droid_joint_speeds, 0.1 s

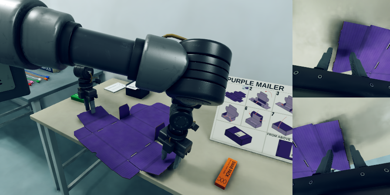R joints 77 50 -113 91 -53 -4 -54, 476 -379 38, -1 11 -99, 7 -99 -11, 44. L joints 79 22 -119 103 -54 -16 -9, 438 144 38, 0 -10 -99, 6 -99 10, 44. Torso joints 838. Base. Camera 39 -705 567, 61 65 -45, 73 -68 2

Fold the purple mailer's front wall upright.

[0.21, 0.37, 0.20, 0.72, -0.16, 0.03, 1.33, 0.49, 0.24, 0.03, 0.24, 0.21, -0.09, 0.21, 1.23, 0.96, 0.006, 0.000, 0.000, 0.00]
